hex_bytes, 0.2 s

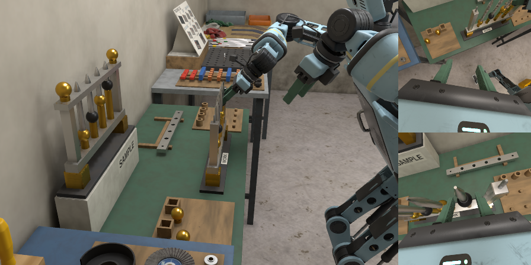R 95 512 1350, -67 73 10, 14 -1 99, 48. L 240 323 880, -37 86 34, 68 -1 73, 56. Base. Camera 718, 0 44 90, 100 0 0

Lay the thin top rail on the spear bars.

8108006CD8147F87C08FE8008008008008008007DC800800800
